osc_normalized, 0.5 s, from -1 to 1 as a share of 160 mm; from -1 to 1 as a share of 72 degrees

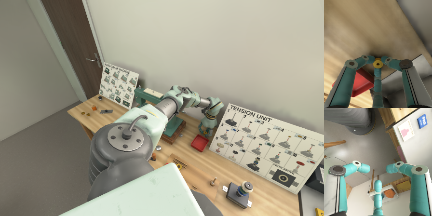R 304 -349 397, 0 0 -100, 86 -51 0, 40, tips 0 -28 133, 24 14 133, -24 14 133. L 558 446 16, 0 0 -100, 96 27 0, 20, tips 0 17 146, 15 -9 146, -16 -10 146. Base. Head 65 41. Camera 62 76 708, 32 68 -65, 90 -43 0

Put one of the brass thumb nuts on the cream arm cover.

[0.000, 0.000, 0.000, 0.000, 0.000, 0.000, 0.43, 0.000, 0.000, 0.000, 0.000, 0.000, 0.000, 0.000, 0.000, 0.000, -0.153, -0.027, 0.501, 0.000, 0.000, 0.000, 0.93, 0.000, 0.000, 0.000, 0.000, 0.000, 0.000, 0.000, 0.000, 0.000, 0.000, 0.000, 0.000, 0.000, 0.000]
